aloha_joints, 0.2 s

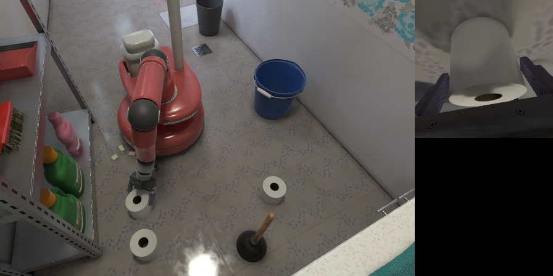R joints 23 70 -10 125 5 -45 20, 408 -271 72, 36 -41 -83, 75 66 0, 101. Torso joints 63. Camera 956 -221 1245, -50 27 -82, 46 89 1
[0.398, 1.215, -0.179, 2.173, 0.096, -0.783, 0.343, 0.92, 0.063]

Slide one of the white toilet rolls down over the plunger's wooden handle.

[0.397, 1.211, -0.180, 2.175, 0.095, -0.780, 0.342, 0.88, 0.063]
